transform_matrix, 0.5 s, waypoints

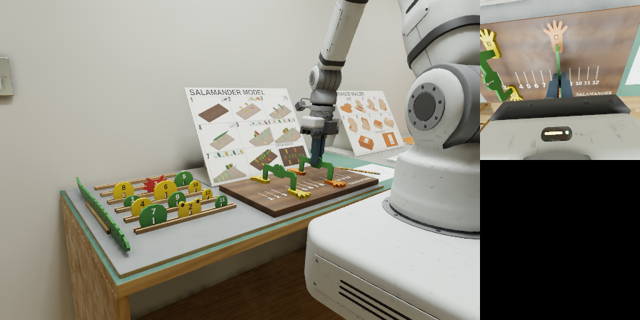R 448 -196 84, 1 3 -100, -2 -100 -3, 4. Base. Camera -97 521 293, 76 -61 -24, -62 -78 2
matrix: 1.000 -0.019 0.005 0.448 -0.019 -0.999 0.033 -0.196 0.004 -0.033 -0.999 0.084; gripper: 0.004
base: 0.000 0.000 0.000

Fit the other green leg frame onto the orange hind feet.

matrix: 1.000 -0.019 0.006 0.448 -0.019 -1.000 -0.001 -0.193 0.006 0.000 -1.000 0.079; gripper: 0.000
